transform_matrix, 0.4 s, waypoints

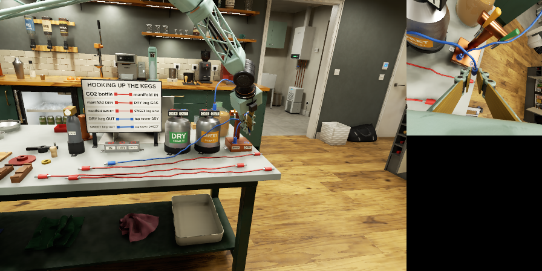R 1056 502 156, 32 48 -82, 88 17 44, 17. Camera 614 -580 497, 18 93 -33, 98 -18 5
matrix: -0.355 0.879 0.318 1.056 0.859 0.172 0.483 0.502 0.370 0.445 -0.816 0.156; gripper: 0.017

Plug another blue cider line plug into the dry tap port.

matrix: -0.144 0.963 0.229 1.075 0.798 -0.024 0.602 0.524 0.585 0.270 -0.764 0.145; gripper: 0.000
